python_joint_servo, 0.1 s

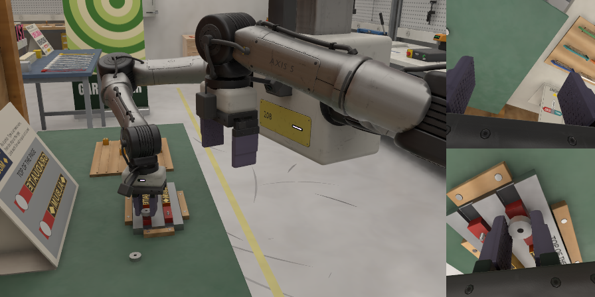R joints 89 32 -110 119 79 -73 -150, 413 -98 48, 0 0 -100, 85 -53 1, 24. L joints 107 59 -83 127 111 -102 71, 380 252 309, 0 0 -100, 0 100 0, 94. Torso joints 330. Base. Camera 706 846 551, -44 -83 -34, -88 47 0
right.servo_j([1.557, 0.553, -1.913, 2.070, 1.383, -1.275, -2.611])
right.gripper.move(0.024)
left.servo_j([1.873, 1.034, -1.452, 2.220, 1.929, -1.773, 1.233])
left.gripper.move(0.094)
torso.move(0.330)
base.move(0.000, 0.000, 0.000)

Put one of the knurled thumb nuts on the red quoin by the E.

right.servo_j([1.552, 0.551, -1.915, 2.066, 1.377, -1.272, -2.609])
right.gripper.move(0.015)
